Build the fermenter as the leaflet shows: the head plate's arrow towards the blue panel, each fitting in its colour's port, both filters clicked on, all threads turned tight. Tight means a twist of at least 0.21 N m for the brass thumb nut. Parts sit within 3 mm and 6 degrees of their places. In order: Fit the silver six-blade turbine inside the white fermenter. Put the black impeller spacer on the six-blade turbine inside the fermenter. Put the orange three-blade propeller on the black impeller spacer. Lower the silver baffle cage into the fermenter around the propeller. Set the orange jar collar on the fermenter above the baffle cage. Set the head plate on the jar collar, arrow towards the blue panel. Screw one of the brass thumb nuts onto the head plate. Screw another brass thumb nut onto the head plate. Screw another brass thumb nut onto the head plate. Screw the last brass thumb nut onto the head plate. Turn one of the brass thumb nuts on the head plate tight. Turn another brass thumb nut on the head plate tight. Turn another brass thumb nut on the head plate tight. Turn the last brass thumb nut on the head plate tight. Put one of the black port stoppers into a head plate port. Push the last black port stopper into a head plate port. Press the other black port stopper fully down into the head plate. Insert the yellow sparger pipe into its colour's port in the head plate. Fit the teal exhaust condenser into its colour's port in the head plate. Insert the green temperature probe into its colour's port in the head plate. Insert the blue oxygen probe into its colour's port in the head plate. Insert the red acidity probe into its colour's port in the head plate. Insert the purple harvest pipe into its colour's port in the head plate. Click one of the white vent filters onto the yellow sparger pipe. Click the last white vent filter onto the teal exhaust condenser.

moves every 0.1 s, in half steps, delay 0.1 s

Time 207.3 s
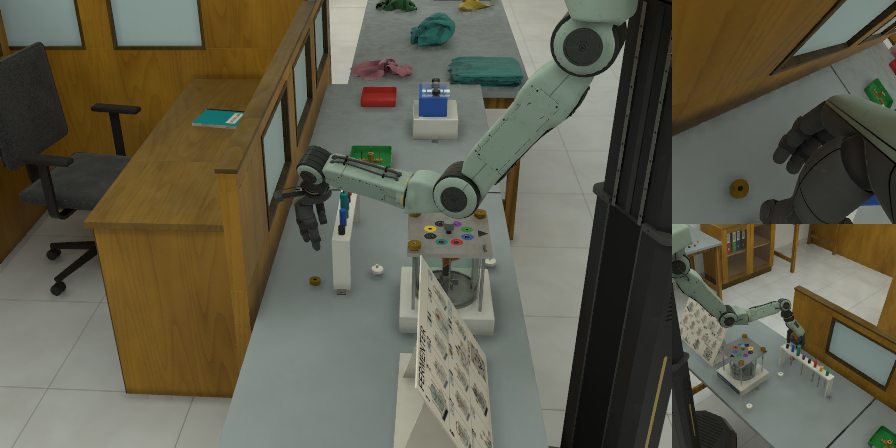C529 R478754683514598489474514595041t519526649i530587650m508586650r487548580e560692625

R500530500e500540500
R500514500e500530500
hold
hold
hold
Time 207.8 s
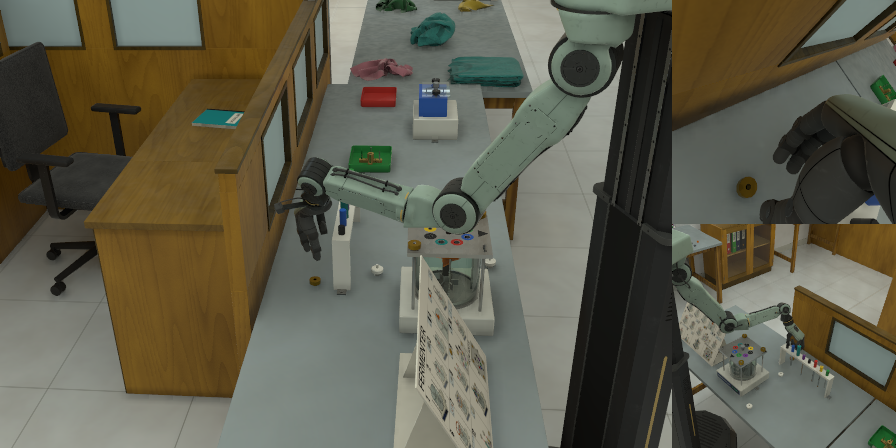C529 R478760683514598489474514596041t519526649i530587650m508586650r487548580e560701625

hold
R500526503
R500550506500498500500
R501560504
R500556503
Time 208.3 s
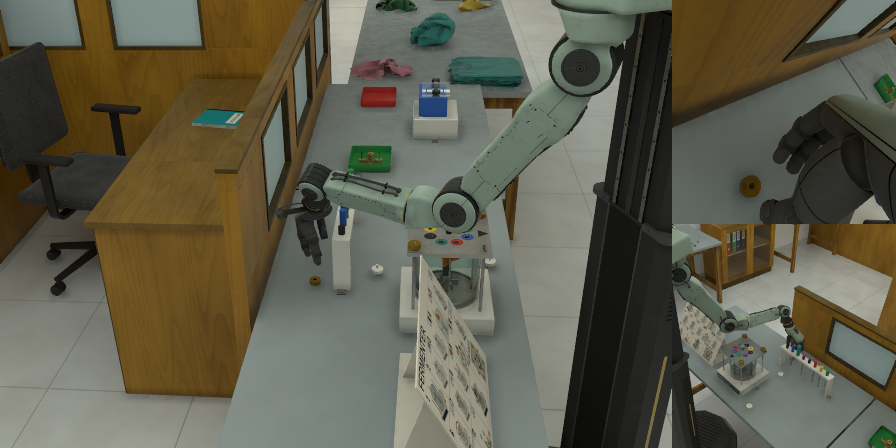C529 R478765683514598489473514595041t519526649i530587650m508586650r487548580e560700625

R501552502
R500544500
R500536500
R500528500t500503500i500499500m500498500
R502522499t500504500i500495500m500496500
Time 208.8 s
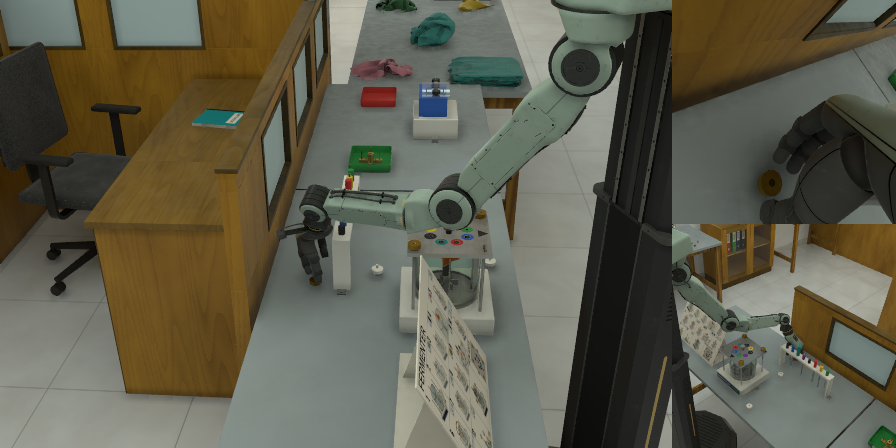C529 R478779684514598489473514595041t519526649i530587650m508586650r487548580e558699626

R502518499t500506499i500498500m500497499r500500499
R500510500t500501500m500499500r500501500
Rt500501500i501499500m500499500
Rt500506499i500498500m500497499r500500499
Rt501512497i500495499m500494498r500500496
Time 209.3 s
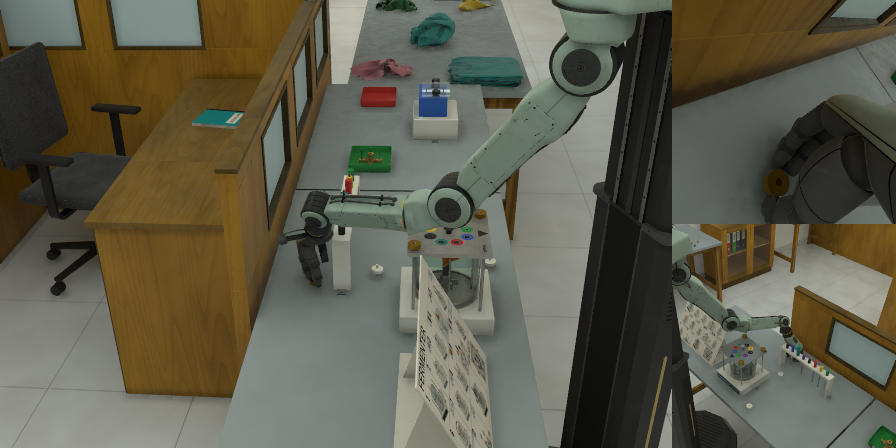C529 R478782684513599490473513595034t519530649i530583649m508583650r487549580e558698627

Rt501517496i499492499m499491498
Rt501516496i499492499m499492498r500500496
Ri499492498m500493498r500500497
Rt501514496i499491498m500492497r500500497
Rr500501497
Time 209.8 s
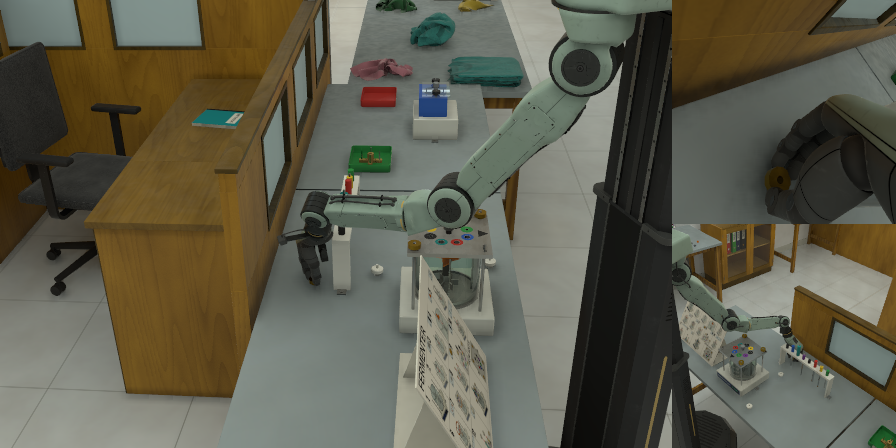C529 R478782684513599490473513595020t520539647i530580649m508578649r487549574e558698627

Rm500492498r500501497
Rr500501497
Rr500501497
R503502497
R503480497499498498500r500501498
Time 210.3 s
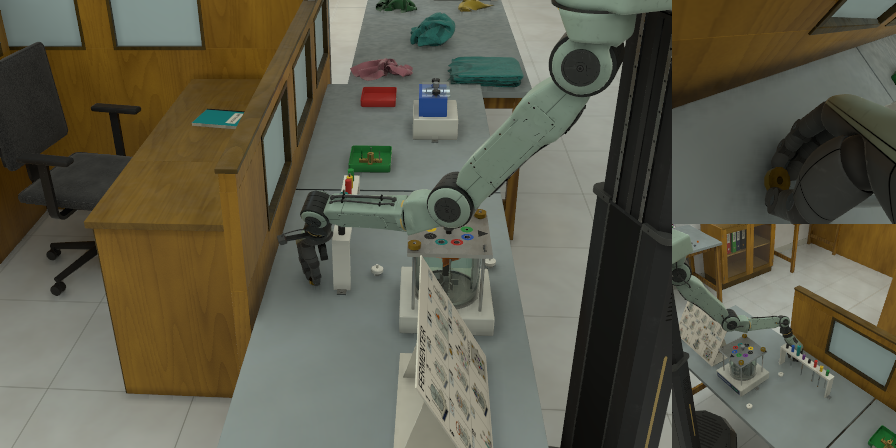C529 R478782684513599490473514595020t520539647i530579649m508577649r487550570e557698627

R502454496499494498500t501514496i500491498m500493498r500501498
R499430493501484502500t501511497m500495499
R499416490503474500500t501512497
R500412479503468500500t502513496i499493498m499494498
R498408467501466502500t502514496m499494498
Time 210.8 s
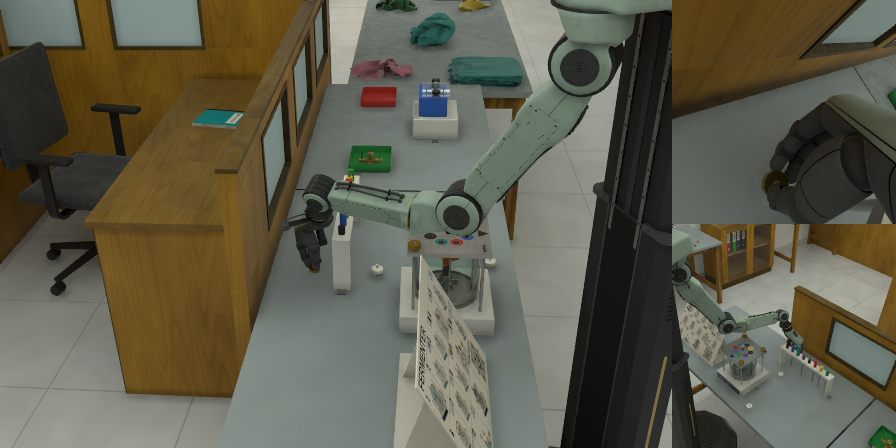C529 R478768682514599492462513592011t520543647i531574649m508573648r486551567e563702624

R496412453500464500500t502515495i499492498m499493498
R494418441502464499500m500494498
R499426432502464499500m500494498
R505432424500464500500t502516494
R513436420500464503500
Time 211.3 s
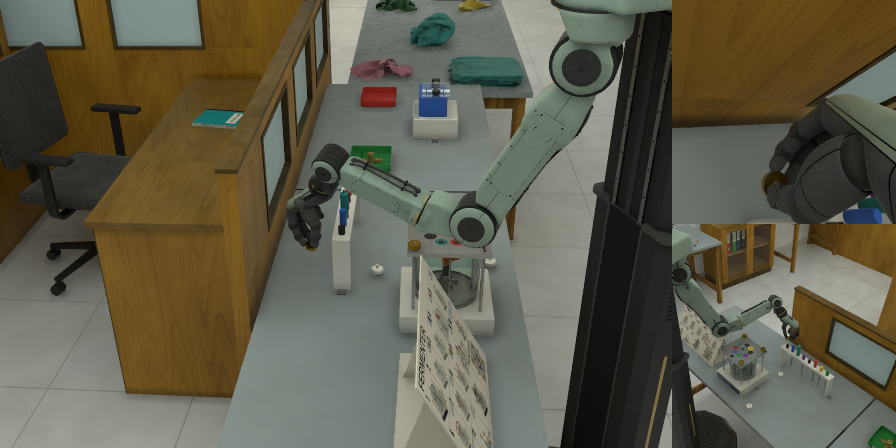C529 R477745670515599500434510575010t520543647i531573649m508571648r486551567e569706619

R524440421501464502500
R535444422500464500500
R541448422498464501500
R548450424498464501500
R553452424500464500500
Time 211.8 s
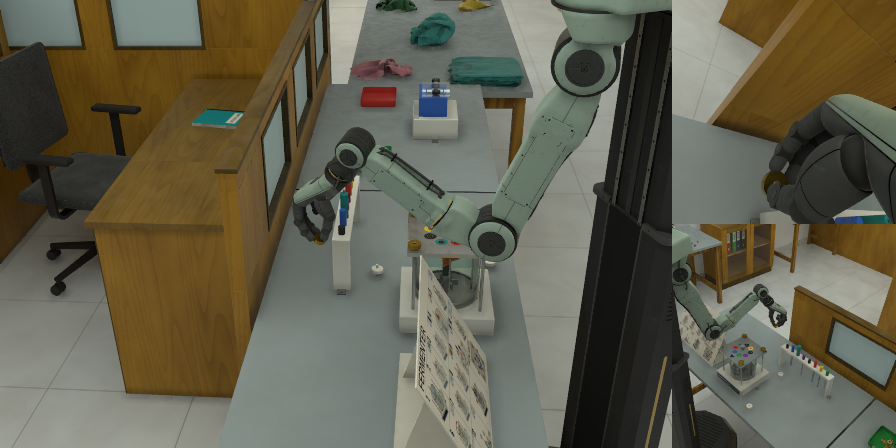C529 R484729648511599506413507549010t520544647i531573649m508571648r486551567e578711612

R556454427500464500500
R557456429498464501500
R557458429497464500500
R557460432499466498500
R549466444500472500500
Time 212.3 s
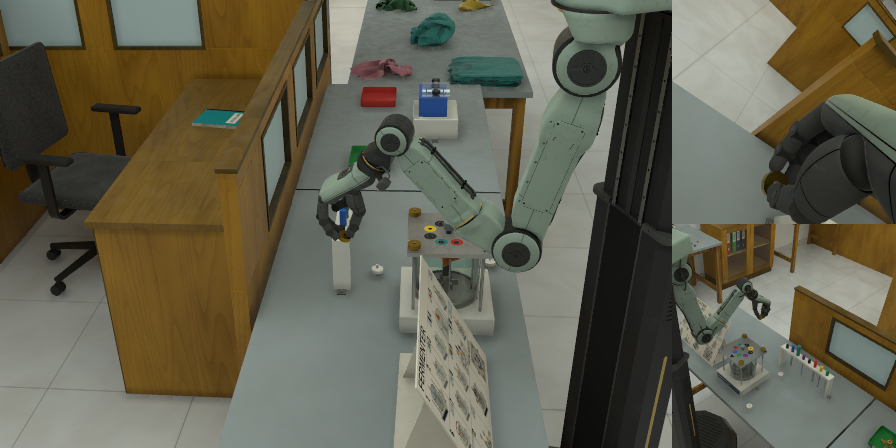C529 R500716629507599510402505517010t520544647i531573649m508571648r486551567e589714607

R537474457497478500500
R520486474497486500500
R506494492t503517494i498492498
hold
hold
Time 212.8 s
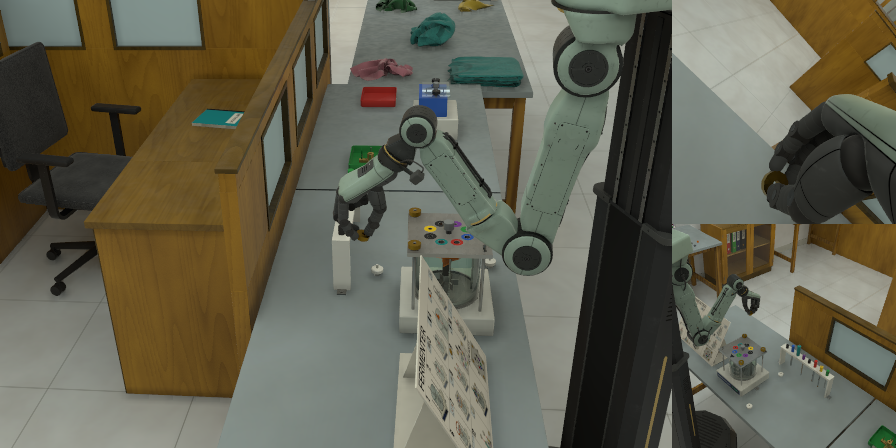C529 R508711619504599511400504500010t520544647i531573649m508571648r486551567e593715606

R500500500499500498500
B497500501
B489500503
B479500505
B469500506
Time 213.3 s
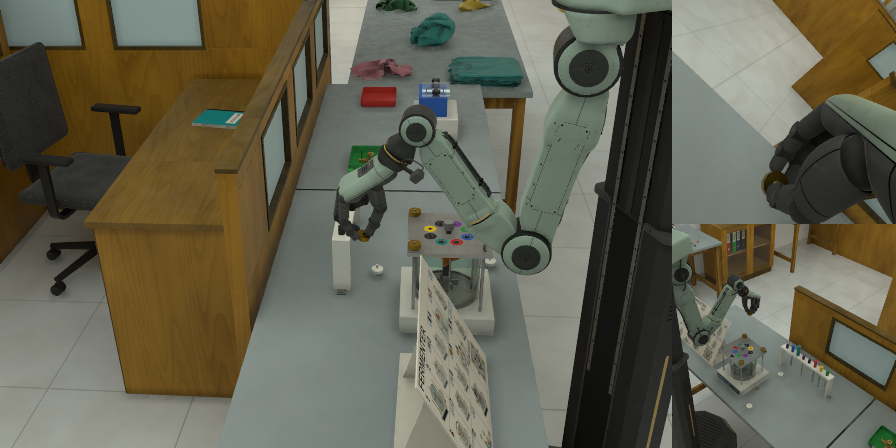C529 R509711619505599510400505499010t520544647i530574649m508571648r486551567e594715606

B460500508
B453500510
B448499511
B444499512
B442499511
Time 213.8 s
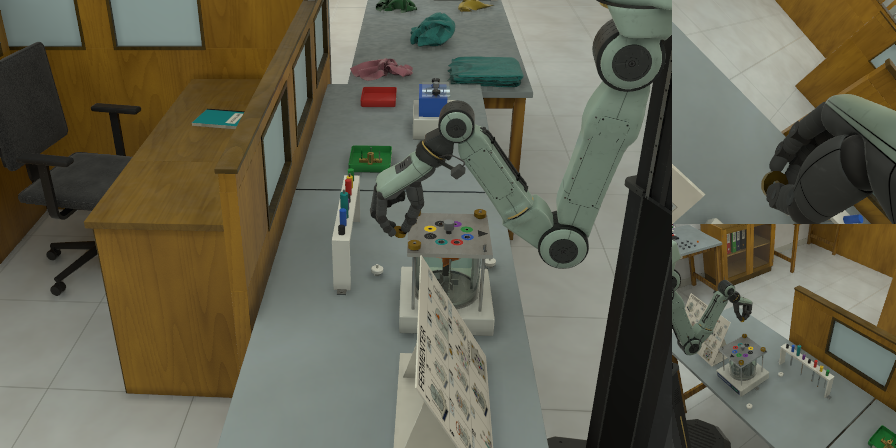C529 R531711623504599510400505496010t520544647i530574649m508571648r486551567e616715612

B441499510
B442499511
R500500500 B445500510
B450500509
B457500509
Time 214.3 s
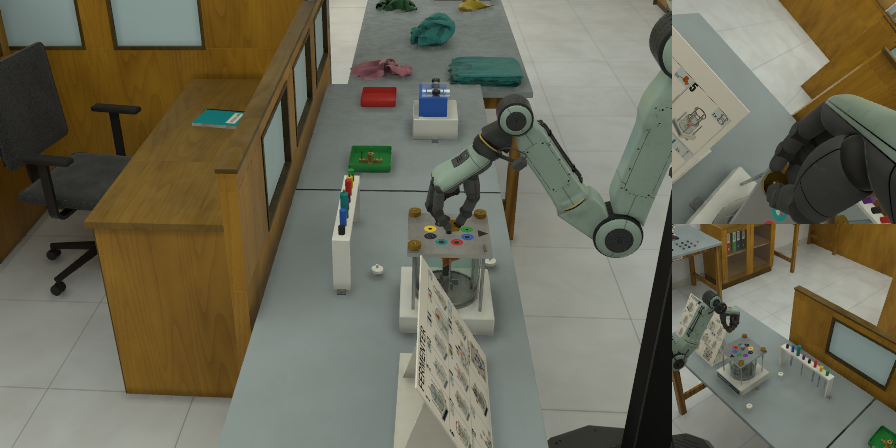C529 R561710629504599510400504492010t520544647i530574649m508571648r486551567e646715622

B465500508
B473500506
B482500504
hold
hold
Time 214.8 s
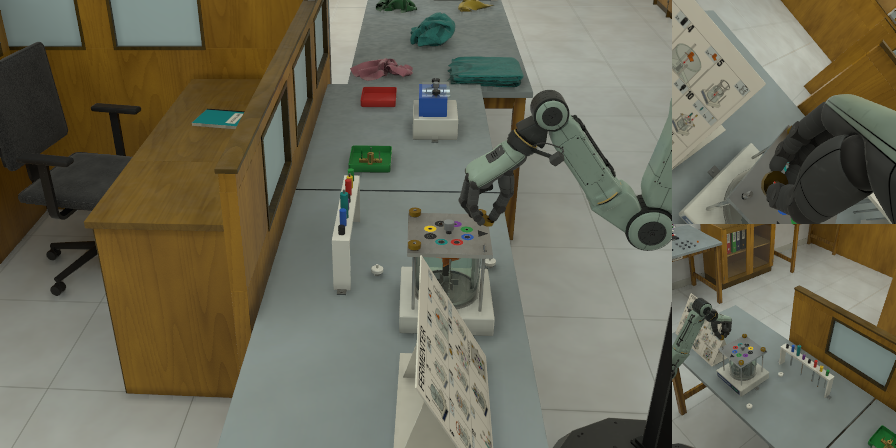C529 R577710633503599510401504489010t520544647i530574649m508571648r486551567e662715628

hold
hold
Rt503518494m500494499
hold
hold
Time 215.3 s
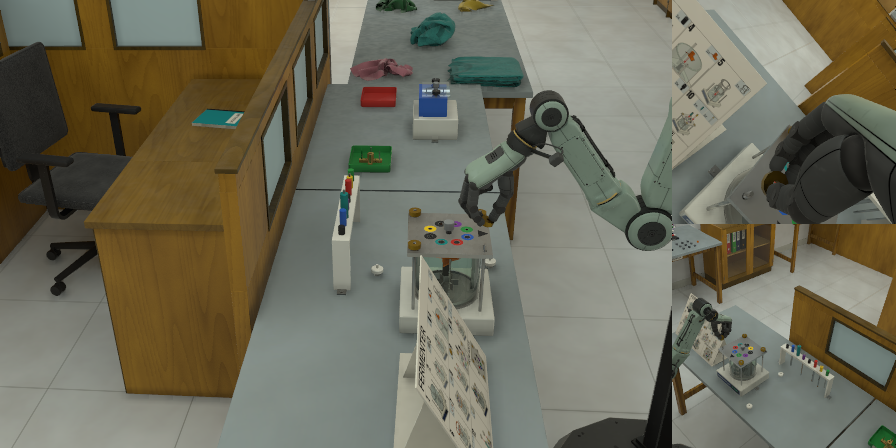C529 R577711632504599511401505489010t520544647i530574649m508571649r486551567e662715628

hold
R500522500
R503542503500502500500
R504544505
R501538502
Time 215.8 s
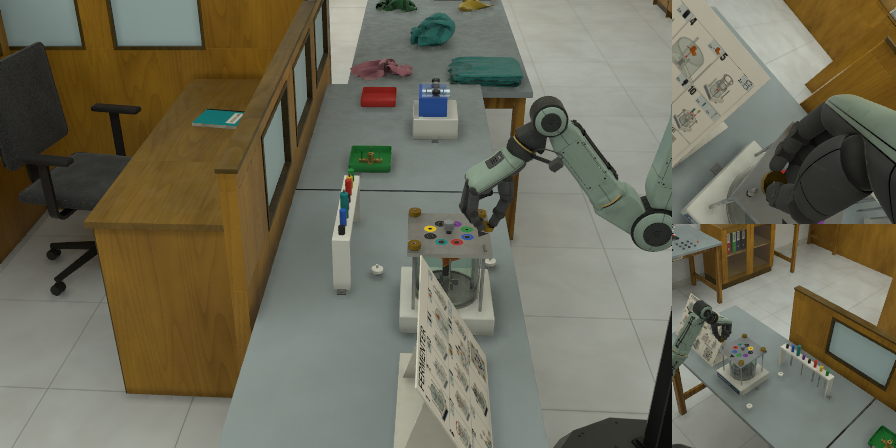C529 R577715633504599511401505490010t521544648i530574649m508571649r486551567e666715627

R500524500
hold
hold
hold
hold
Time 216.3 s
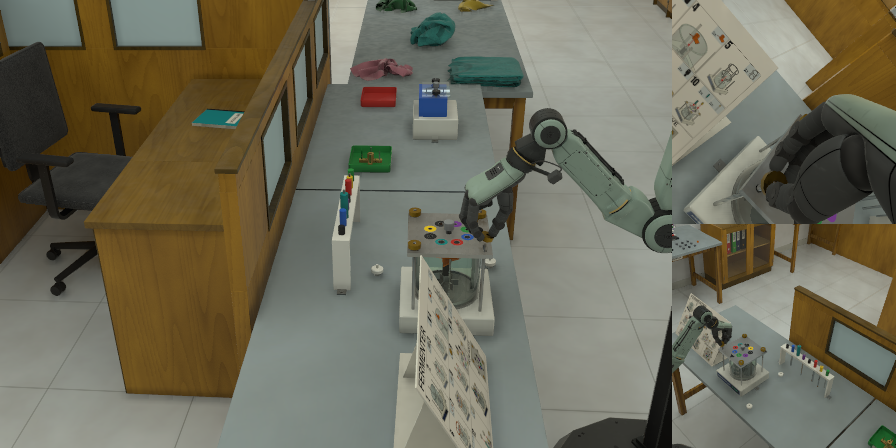C529 R577721633504599511401505490010t521544648i530574649m508571649r486551567e671716627

hold
hold
R499498498
Rt502518493m500494497
hold
hold
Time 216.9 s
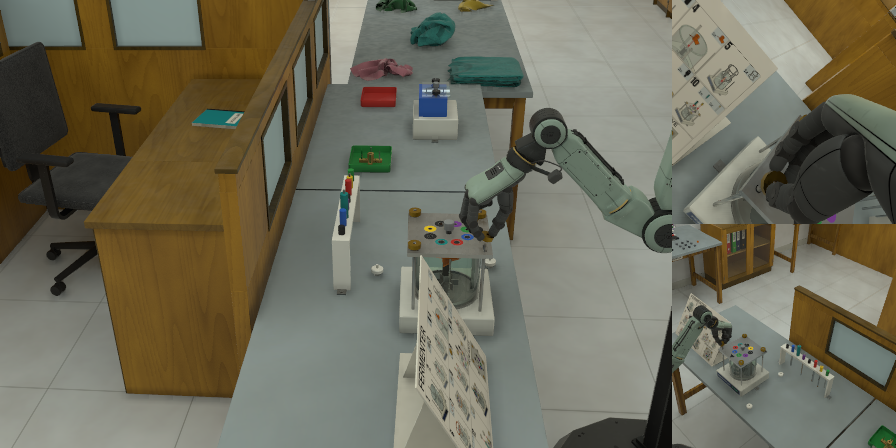C529 R577720633504599511401505490010t521544648i530574649m508571649r486551567e671716627

R499500508
R499500520
R498500528
R496502532
R495506534
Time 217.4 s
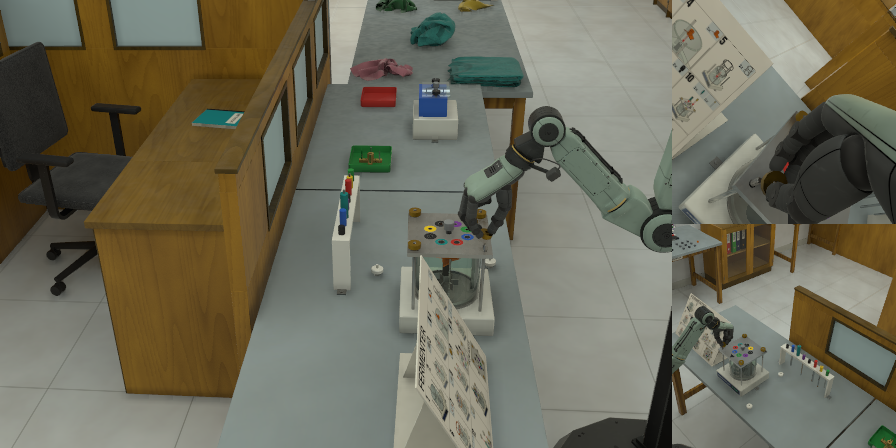C529 R577721636504599510401505490010t521544648i530574649m508571649r486551567e670716627

R496510532
R497514527
R499516520
R499516511
R498516504
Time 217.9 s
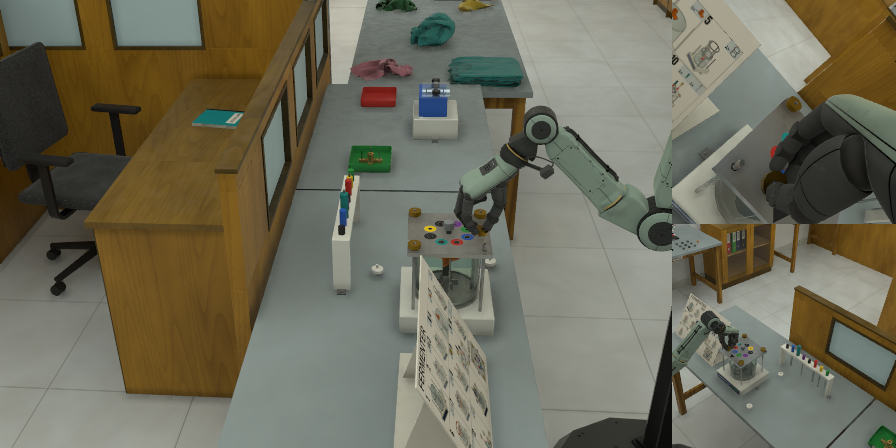C529 R576724644504599510401505490010t521544648i530574649m508571649r486551567e670716628

R498512501
R500508500
R500506500
R502506499t501514495i499494499m500496499
Rt500505499i500498500m500499500
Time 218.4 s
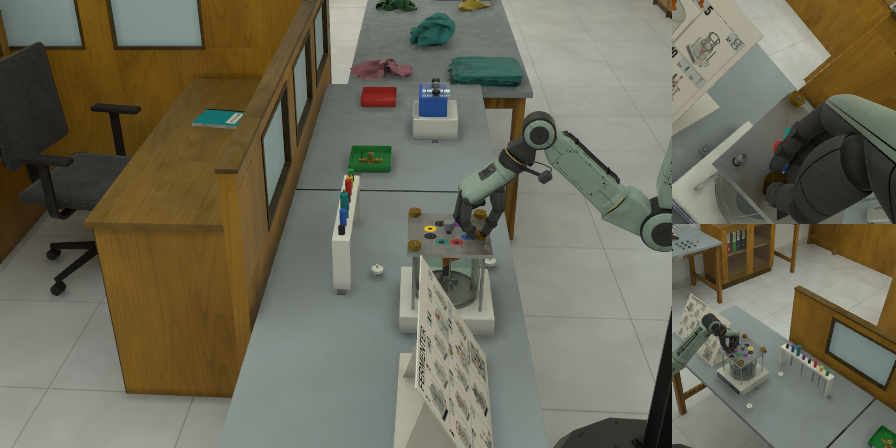C529 R575727645504599511401505490010t521544648i530574649m508571649r486551567e672716628

Rt500499500i500501500m500501500
R500502500
Rt500499500
Rt500498500i500501500m500501500
Rt500496500i500504500m500503500
